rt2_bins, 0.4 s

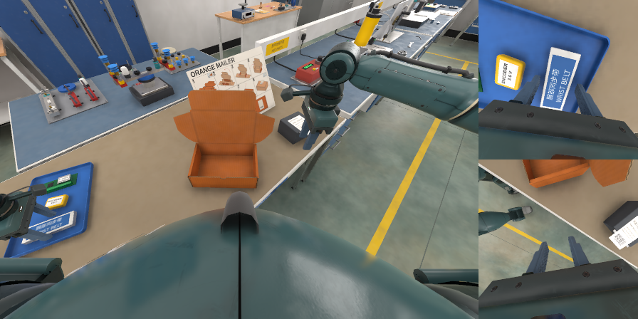R 451 -195 1013, -1 0 -100, 100 -2 -1, 40. L 260 600 828, 1 -2 -100, -89 -45 0, 69. Base. Head 0 52. Camera 105 0 1361, 62 0 -79, 0 -100 0

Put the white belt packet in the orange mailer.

0 128 128 128 128 128 128 162 128 128 122 128 128 128 103 128 128 128 128 128
